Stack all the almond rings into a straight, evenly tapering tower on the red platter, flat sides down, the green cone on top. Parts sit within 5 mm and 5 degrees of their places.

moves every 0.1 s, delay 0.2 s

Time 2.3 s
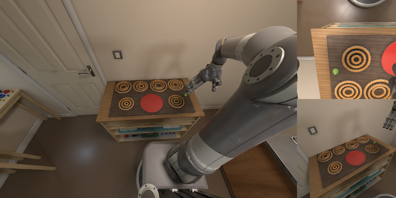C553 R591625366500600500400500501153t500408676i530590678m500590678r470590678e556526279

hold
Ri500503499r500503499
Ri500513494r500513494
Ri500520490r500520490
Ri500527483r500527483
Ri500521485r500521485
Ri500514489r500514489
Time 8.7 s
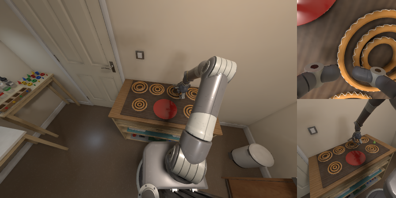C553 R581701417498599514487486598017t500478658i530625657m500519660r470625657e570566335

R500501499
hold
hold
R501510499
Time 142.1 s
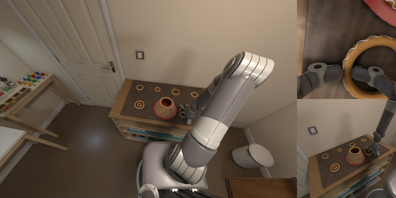C552 R587714358500599513499487599010t500483658i530625657m500516661r470624657e579552318

Rt500505498i500491508m500491495
R499500500m500492496r500492506
R500499500t500505498i500492506m500492496r500492506
R500499500i500492506r500492506
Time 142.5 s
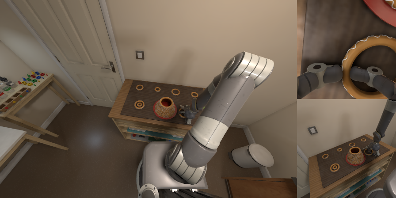C552 R587714358500599513499487599008t500483657i530619662m500514659r470618662e579552318

Ri500492505m500491496r500492505
Ri500492505r500492505
Rt500505498r500492505
Ri500494504r500492505
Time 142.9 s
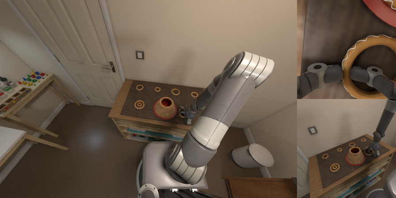C553 R587714358500599513499487599008t500483657i530609670m500514659r470608670e579552318

R500498500
R500497500r500496502
R500496500i500499500
R500494500
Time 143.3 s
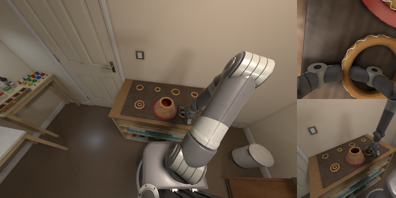C553 R587714358500599513499487599008t500483657i530603673m500514659r470604672e579552317

R500492500r500495502
R500490499i500497502
R500488499i500495502r500494503
R500485500i500496502r500492504
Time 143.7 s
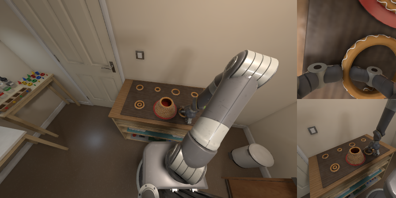C553 R587711358500599513499487599008t500483657i530603673m500514659r470603672e578550316

R500482501
R500478500501500500500i500495502
R500472499503501500500
R498466500504500500500
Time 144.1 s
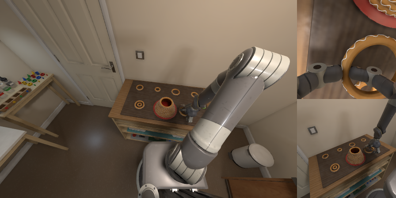C553 R587704358500599514499486599008t500483657i530602673m500513659r470602673e577545311

R494460501504500500500i500494503m500493496
R489457502503500501500
R479461505
R469468508
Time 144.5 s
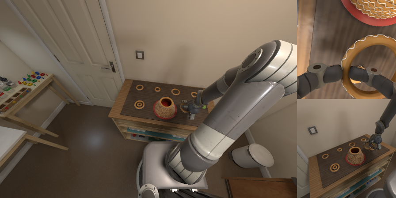C553 R585687358500598519500481598008t500482657i530601673m500513659r470602673e572536298

R461478511500500500500
R456485513
R455491513
R455494512
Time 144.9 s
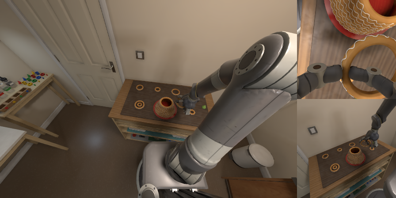C553 R571675362500598520500480598008t500482657i530601674m500513659r470602673e560529289

R457497512
R461499510
R467502508
R475503507
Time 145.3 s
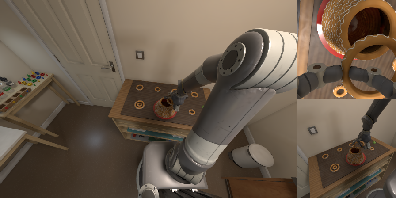C552 R552672367500598520500480598008t500482657i530601674m500513659r470602673e551528291

R484505504
R492506502
R497504501
hold
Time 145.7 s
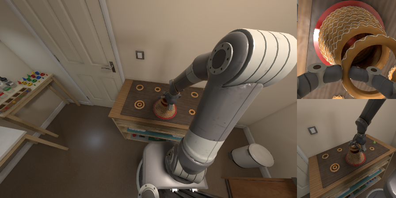C553 R542674370500598520500480598008t500482657i530601674m500513659r470602673e547529295

hold
R500500500
R499505500
R499510500
R500512500
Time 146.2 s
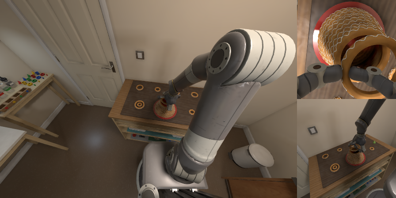C552 R541675370500598520500480598008t500482657i530601674m500513659r470602673e547529296

R500511499
R500508499
R500505500t500505498i500496502m500495498r500495502
Rt500502499i500499501m500498499r500498501
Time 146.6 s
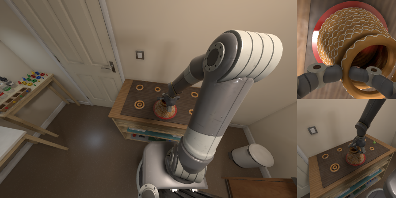C553 R541680370500598520500480598008t500482657i530601674m500513659r470602673e547531300

Rt500499500i500499500m500501500r500501500
Rt500498500i500499500m500502500r500500501
Rt500497500m500503500r500499501
Rt500497500
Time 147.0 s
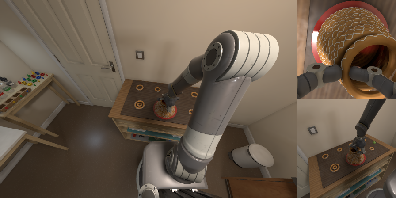C553 R541681370500598520500480598010t500481657i530601673m500514660r470603672e547531301

Rt500499500i500512494m500504500r500510493
Rt500499500i500518489r500514491
Ri500517489r500515489
R500501500i500511491r500513490
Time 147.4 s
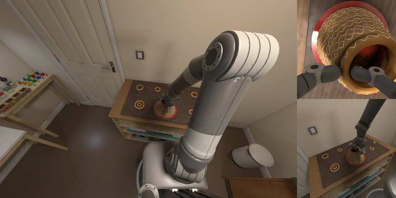C553 R541681370500598520500480598016t500479657i530608670m500518660r470607670e547531301

Rt500500501i500508493r500509493
R500501500t500504501i500506495m500496500r500506495
R500501500t500505500m500495500
Rt500505500m500495500
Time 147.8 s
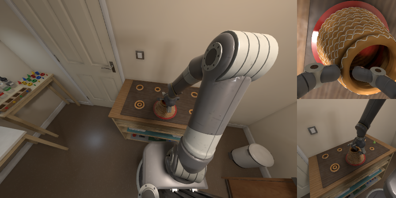C553 R541681370500598520500480598017t500479658i530622659m500519660r470624658e547531301

Rt500504500m500495500
Rt500503500m500495500
Rt500500499i500499501m500498498
Rt500502498i500496503m500494496r500501499
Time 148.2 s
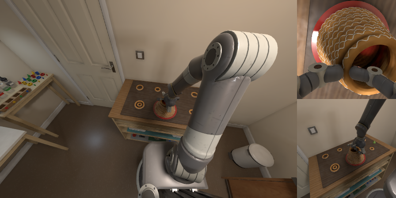C552 R541681370500598520500480598008t500483658i530625657m500514661r470621660e547532302

Rt500504496i500492507m500491494r500496503
Ri500493506r500493505
Rt500506497i500492506m500491496r500493505
Ri500492506r500496503
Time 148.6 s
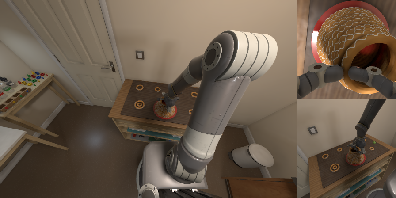C553 R541682370500598520500480598007t500483657i530620661m500513659r470616665e547532302

Rt500505498i500492506m500492497r500499500
Rt500503499i500492505m500495498r500501499
Ri500496503m500496498r500502498
Ri500499500r500506496
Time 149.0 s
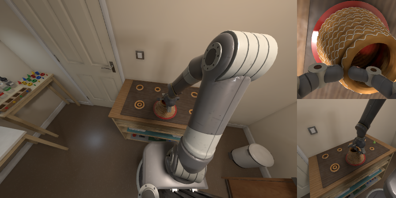C552 R541681370500598520500480598006t500483658i530611668m500512660r470606671e547532302

hold
R500499501i500503498
R500497500
R500496499
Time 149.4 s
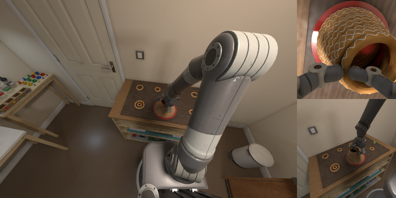C552 R541681370500598520500480598006t500483658i530604673m500513660r470607671e547532302

R500496499
R501497498
R501499497
R501502498
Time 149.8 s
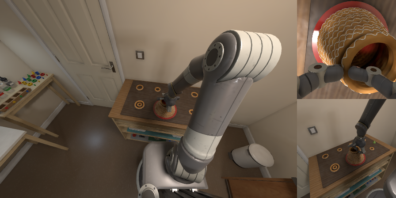C552 R541680370500598520500480598006t500483658i530611668m500513660r470608670e547531300

R500503500
R500503500
R500502500t500502499m500497499
Rt500501500m500499500r500501499
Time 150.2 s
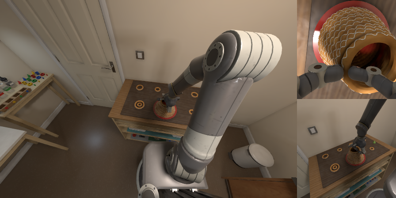C553 R541681369500598520500480598006t500483658i530612668m500513660r470608670e547531300

R500499500t500499500m500501500r500501500
R500498500t500497500m500502500r500501500
R500498500t500496500m500504500
Rt500491500i500505496m500510500r500507495
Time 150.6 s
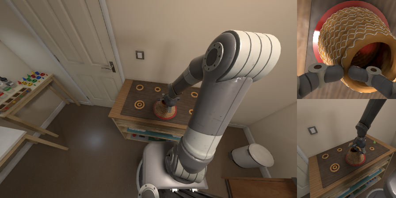C553 R541681369500598520500480598007t500483658i530612668m500513660r470607671e547531300

Rt500489500i500507495m500514500r500511492
Ri500510492
Ri500509492r500505496
Rt500497500i500506494r500505496
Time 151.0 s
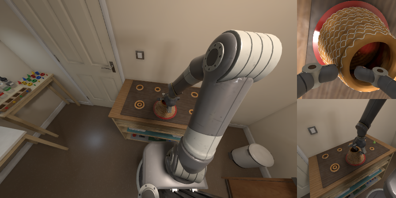C553 R541680369500598520500480598028t500474658i530616665m500524660r470614666e547531300

Ri500505496r500505496
Ri500505496
R497500500500506500500r500505495
R493500500500512500500i500503497r500504496
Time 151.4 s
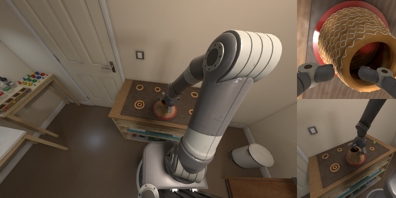C553 R541680369500598520500480598035t500470658i530620661m500528660r470620661e547531300

R491501501500516500500r500504496
R492501502500518500500r500503497
R493501503500518500500i500501499
R493502503500517500500
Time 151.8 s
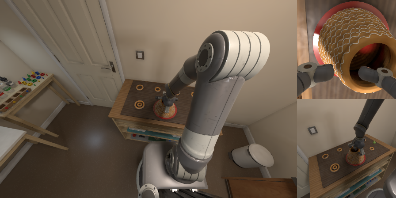C552 R539681370504598520519480596036t500469658i530624658m500528660r470620661e543531301

R493503503500517500500r500503497e488503506
R494504503500516500500r500503497
R497504503500512499500r500506494
R498503503500508499500
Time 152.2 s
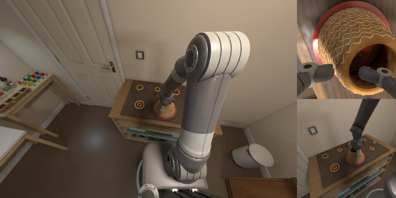C553 R536682371508598518544480588036t500469658i530624657m500528660r470618663e536532303

R499501503500505500500
R501500503
R503500503
R502500502
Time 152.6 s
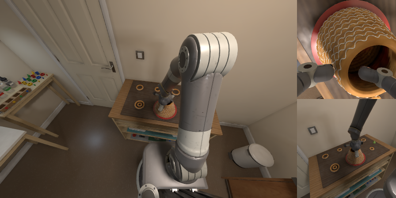C553 R535683372511598517554480582036t500469658i530625657m500528660r470619662e533533305

R501500502
hold
hold
R500499499
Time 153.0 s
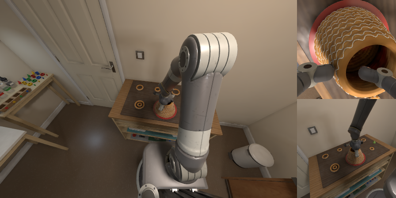C552 R536683373511598517553480582036t500469658i530625657m500528660r470619662e533533306

R499496498
R499492498
R499489498
R499488499
R499487500t500504500m500495500
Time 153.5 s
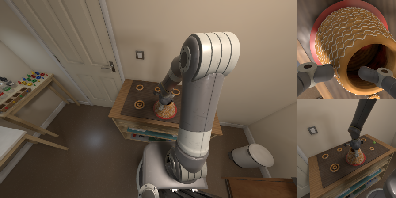C553 R536681373511598517553480582036t500469658i530625657m500528660r470619662e533533304

R495484501t500505500
R489482502m500495500
R476486506t500503500m500495500
R464494509499499500500t500503500m500495500
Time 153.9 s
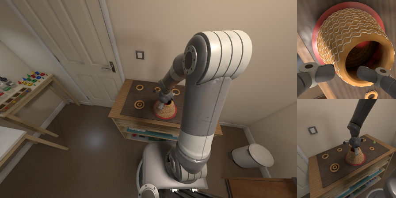C553 R534675373511598517553480582030t500472658i530625657m500525660r470619662e534530299

R456504511t500503500
R452510511499499501500t500504500
R452514511499498501500t500500499m500498499
R453517511t500502498i500496503m500495497r500504497
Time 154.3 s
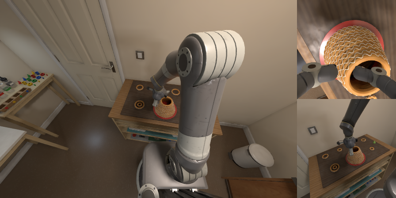C553 R520672376511598516553481583021t500475658i530625657m500520660r470619662e529531301

R453520511499499501500t500502500i500501500m500501500r500506495
R453521511499499502500i500501499m500502501
R455522510499499502500
R457524510499498501500
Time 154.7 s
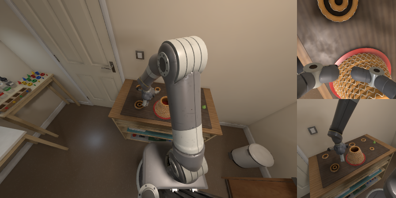C552 R499680381510599514551483584016t500477657i530622659m500517659r470622660e519538311

R459527509e478525522
R464529508500499501500e480525519
R476529506
R486526503
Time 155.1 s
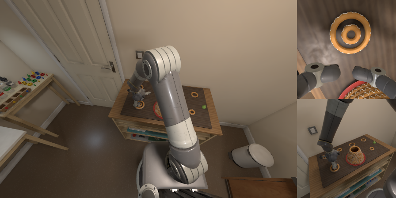C553 R479691386508599512550485585017t500479658i530624657m500519660r470624657e508549321

R494520501
R498513501
R501507500
hold
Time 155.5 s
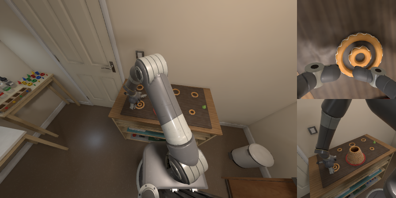C553 R471702388508599512550486586017t500479658i530624657m500519660r470624657e501558326

hold
hold
hold
R500508498
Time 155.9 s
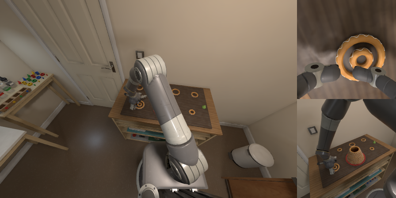C552 R471704388508599513550485586017t500479658i530624657m500519660r470624657e501559327

R500517495
R500519496
R499515499
R499511499
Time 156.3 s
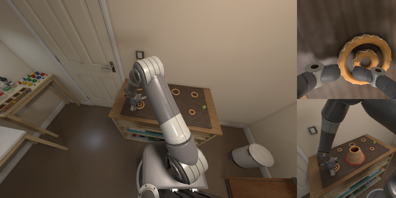C553 R472709386508599512550485586017t500479658i530624657m500519660r470624657e500561328

R499507498
R498504495
R496502492
R495501491
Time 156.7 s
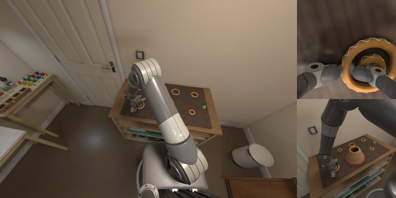C553 R471713386508599513550485586017t500479658i530624657m500519660r470624657e498564329

R496500493
R498500496
hold
R501502502
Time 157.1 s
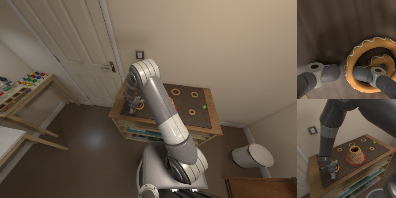C552 R469713382508599513549485586018t500479658i530624657m500519660r470624657e496563328

R502503503t500504500m500496500
R502502503t500505500m500495500
Rm500495500
R501501501t500503501m500495500
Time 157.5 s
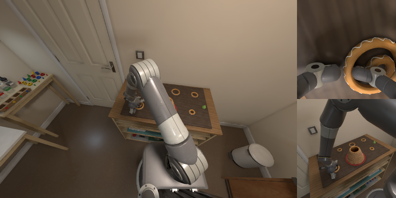C552 R470714383507599513550485586014t500481658i530624657m500518660r470624657e496564328

Rt500503501m500499500
Rt500499500m500498499
Rt500501498i500496504m500495497r500498502
R500500500i500494505r500495504
Rt500502499i500493506m500494498r500494505
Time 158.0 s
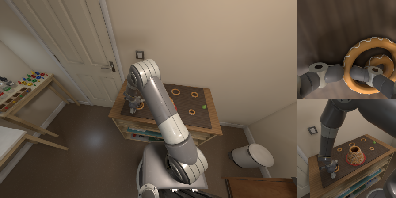C552 R470714384507599513550485586008t500484658i530624657m500515661r470624657e496564329

Ri500493505
Rt500503499i500492506m500494497r500493505
Rt500504498i500492506m500493496r500492506
Rt500505498i500492505m500492496r500492506
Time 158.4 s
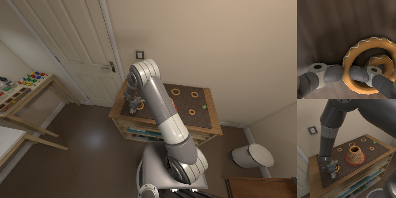C552 R470714383507599513550485586007t500483657i530617663m500513660r470619662e496564329

Ri500493505r500492505
R501498501t500506497i500493504m500491495r500493504
R502497503i500493504m500490495r500494504
R502495504r500493504
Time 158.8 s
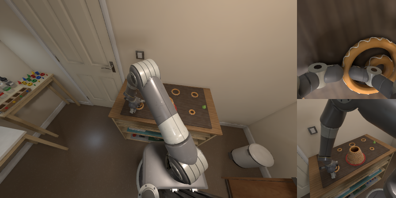C553 R470714383507599513550485586007t500483658i530608670m500513660r470610669e496564329

R502494504i500494503
R502492503
R501490501i500495502r500496502
R500487500
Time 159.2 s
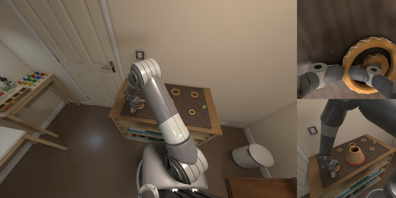C553 R471712385508599513549485586007t500483658i530600674m500513661r470601674e497563329

R500485500
R501482500
R501479500501499500500
R505472498502499499500
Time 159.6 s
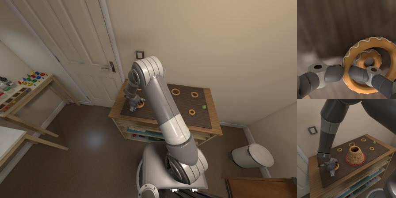C553 R471707385507599513549485586007t500483658i530595676m500513661r470598675e499560327

R511466497502500498500
R521464496502500498500
R532466494502499499500
R539469493
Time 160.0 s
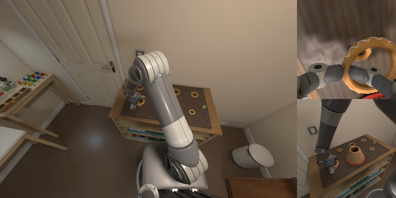C552 R473695385508598515549483586007t500483658i530595676m500513661r470597676e502551320

R541472492
R543476492499499499500
R544478492
R545480492
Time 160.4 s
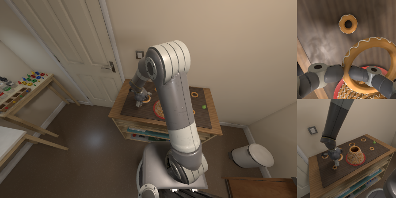C552 R489681382509598518548480586007t500483658i530595676m500513661r470597676e514539310

R546481491
R547483491500499500500
R547486492
R546490492499499499500
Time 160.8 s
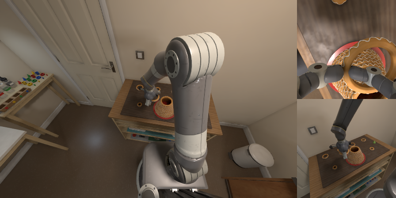C553 R509671378509598517547481586007t500483658i530595676m500513661r470597676e525532301

R542495492
R534503493
R526509496
R515512497
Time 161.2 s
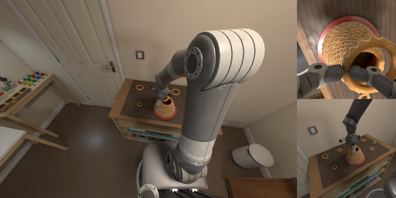C553 R529667374509598517545481587007t500483658i530595676m500513661r470597676e533528294

R506510499
R502505500
R500502500
hold
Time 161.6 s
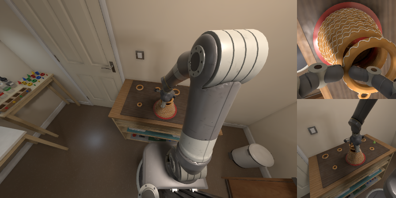C553 R537671372509598517545481587007t500483658i530595676m500513661r470597676e535529296

hold
R500505499
R500510499
R500512500
